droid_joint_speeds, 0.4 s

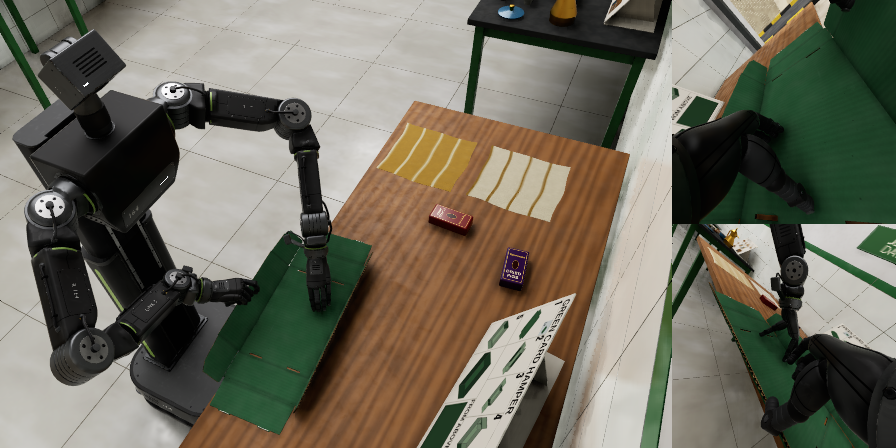R joints 64 44 -120 128 -22 -54 94, 369 -33 868, 28 23 -93, 72 60 36, 34, tips 15 8 92, 13 72 94, 6 36 62, -8 34 56, -18 33 51. L joints 72 37 -111 88 81 -22 -9, 507 88 814, 0 0 -100, -47 88 0, 81, tips 12 11 103, 18 -89 104, 4 -91 105, -11 -90 102, -24 -88 86. Torso joints 780. Base. Camera 1017 -612 2075, -34 56 -75, 89 45 -7

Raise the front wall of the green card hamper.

[-0.06, 0.00, 0.00, 0.00, -0.06, -0.03, 0.00, 0.57, -0.003, -0.002, 0.000, 0.000, 0.000, 0.000, 0.000, 0.000, 0.000, 0.000, 0.000, 0.000, 0.000, 0.000, 0.000, 0.00, 0.00, 0.00, 0.00, 0.00, 0.00, 0.00, 0.09, 0.000, 0.000, 0.000, 0.000, 0.000, 0.000, -0.002, 0.003, 0.000, 0.000, 0.000, 0.000, 0.000, 0.000, 0.000, 0.000, 0.000, 0.000, 0.000]
